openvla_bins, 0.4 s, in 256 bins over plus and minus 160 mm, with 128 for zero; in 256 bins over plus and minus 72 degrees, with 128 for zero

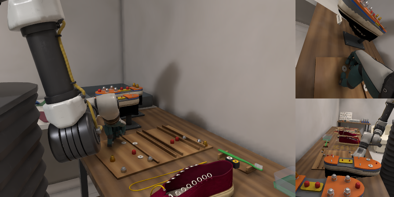R -145 185 995, 0 97 24, 5 -24 97, 17, tips 17 24 106, 17 69 108, 7 44 75, -10 41 66, -21 39 59. Base. Camera 418, -1 -97 -24

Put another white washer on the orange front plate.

128 128 128 128 128 128 21 128 130 128 128 123 128 128 128 128 128 128 128 128 128 128 128 128 128
